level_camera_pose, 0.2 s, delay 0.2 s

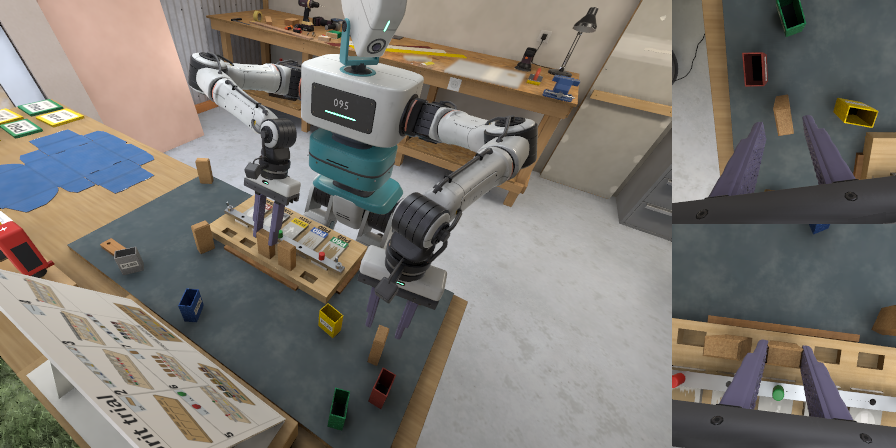R -131 562 587, -13 97 -22, -84 1 54, 39. L 136 530 332, 0 100 0, -92 0 38, 46. Base. Camera 1512, 5 65 76, 100 -8 0
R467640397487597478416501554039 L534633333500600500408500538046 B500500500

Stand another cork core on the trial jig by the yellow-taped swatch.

R467641397487597478416501554052
